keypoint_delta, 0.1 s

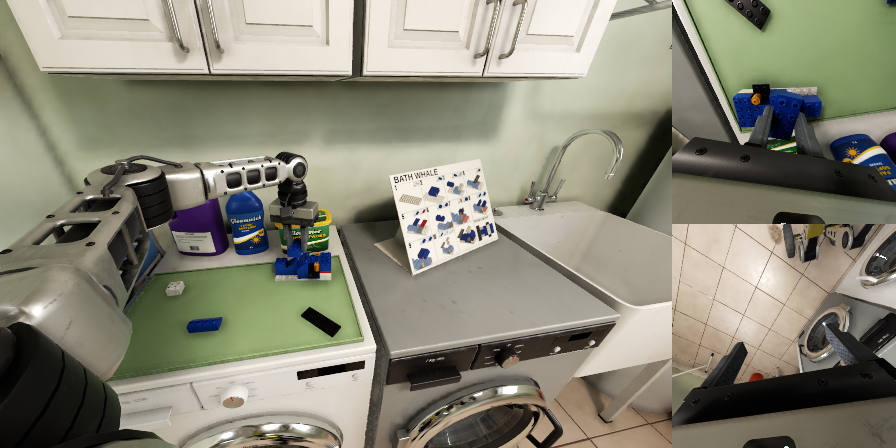R 376 245 -70, 0 100 0, -81 0 59, 110. L -103 359 544, 0 100 0, -97 0 24, 30. Base. Head 36 29. Camera 1332, 0 48 88, 100 0 0

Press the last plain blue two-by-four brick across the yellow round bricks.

R500500500 L523503513530501491475500511 B500500500 E500500
